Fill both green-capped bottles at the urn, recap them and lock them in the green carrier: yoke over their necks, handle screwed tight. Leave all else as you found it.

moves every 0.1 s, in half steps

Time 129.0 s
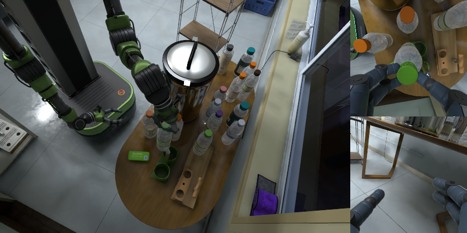C561 R441772392598520510517464408077t500452646i512546647m488546647e357680399 L505676333501600502575500434019t500518644i512479646m488485645e459652417

hold
hold
hold
hold
hold
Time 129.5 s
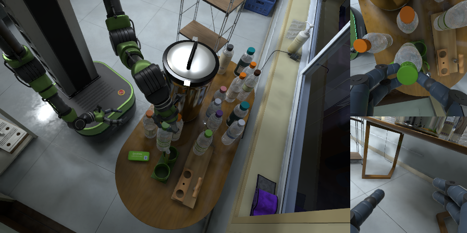C561 R441772392598520510517464408077t500452646i512546647m488546647e357680399 L505676333501600502575500434019t500518644i512479646m488485645e459652417

hold
hold
hold
hold
hold
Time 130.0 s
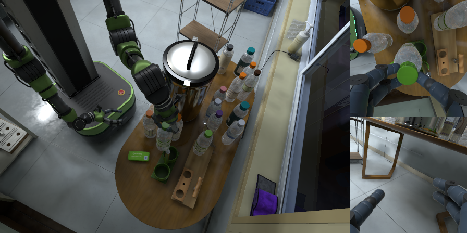C561 R441772392598520510517464408077t500452646i512546647m488546647e357680399 L505676333501600502575500434019t500518644i512479646m488485645e459652417

hold
hold
hold
hold
hold
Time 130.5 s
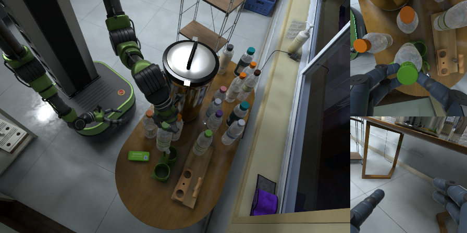C561 R441772392598520510517464408077t500452646i512546647m488546647e357680399 L505676333501600502575500434019t500518644i512479646m488485645e459652417

hold
hold
hold
hold
hold
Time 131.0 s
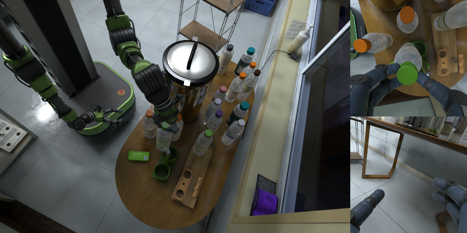C561 R441772392598520510517464408077t500452646i512546647m488546647e357680399 L505676333501600502575500434019t500518644i512479646m488485645e459652417

hold
hold
hold
hold
hold
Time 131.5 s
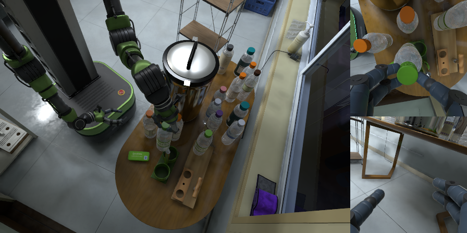C561 R441772392598520510517464408077t500452646i512546647m488546647e357680399 L505676333501600502575500434019t500518644i512479646m488485645e459652417

hold
hold
hold
Lt500478491i500527486m500512496
hold
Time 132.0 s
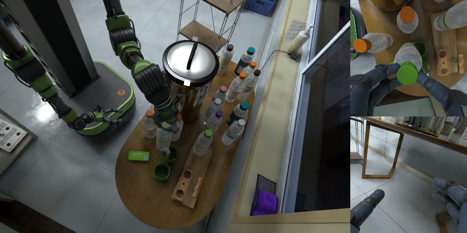C561 R441772392598520510517464408077t500452646i512546647m488546647e357680399 L505676333501600502575500434019t500518644i512479646m488485645e459652417

hold
hold
hold
hold
hold
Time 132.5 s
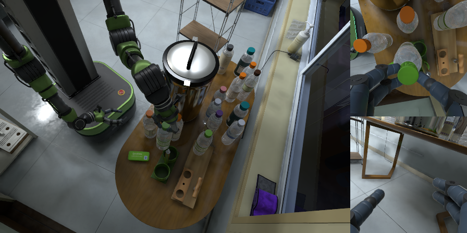C561 R441772392598520510517464408077t500452646i512546647m488546647e357680399 L505676333501600502575500434020t500519645i512480645m488485645e459652417

hold
hold
hold
hold
hold
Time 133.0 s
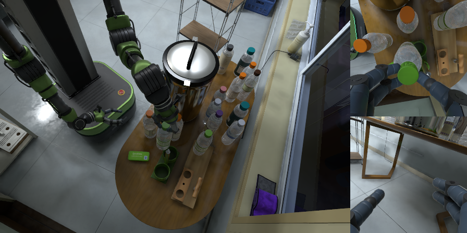C561 R441772392598520510517464408077t500452646i512546647m488546647e357680399 L505676333501600502575500434020t500519645i512480645m488485645e459652417

hold
hold
hold
hold
hold
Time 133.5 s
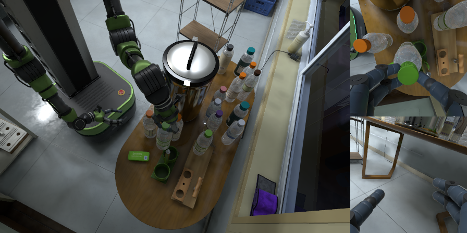C561 R441772392598520510517464408077t500452646i512546647m488546647e357680399 L505676333501600502575500434020t500519645i512480645m488485645e459652417

hold
hold
hold
hold
hold
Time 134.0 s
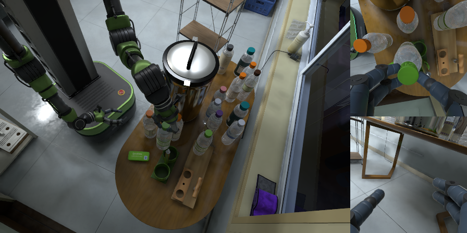C561 R441772392598520510517464408077t500452646i512546647m488546647e357680399 L505676333501600502575500434020t500519645i512480645m488485645e459652417

hold
hold
hold
hold
hold
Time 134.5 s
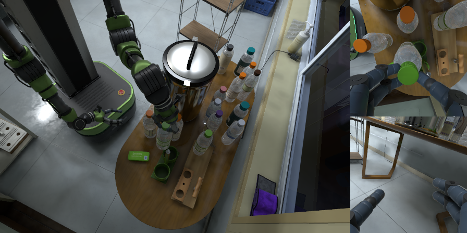C561 R441772392598520510517464408077t500452646i512546647m488546647e357680399 L505676333501600502575500434020t500519645i512480645m488485645e459652417

hold
hold
hold
hold
hold
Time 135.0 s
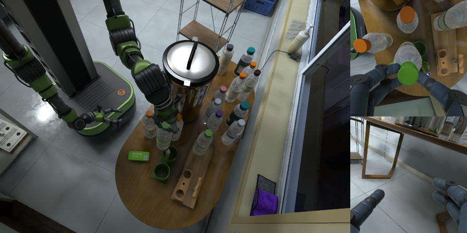C561 R441772392598520510517464408077t500452646i512546647m488546647e357680399 L505676333501600502575500434020t500519645i512480645m488485645e459652417

hold
hold
hold
hold
hold
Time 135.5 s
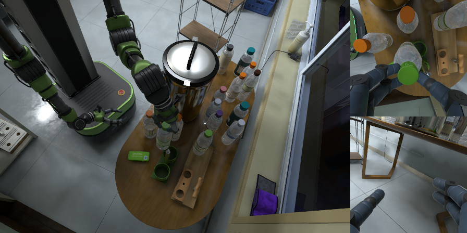C561 R441772392598520510517464408077t500452646i512546647m488546647e357680399 L505676333501600502575500434020t500519645i512480645m488485645e459652417

hold
hold
L513496490
L527496476t500476489i500526487m500510496
L541498462
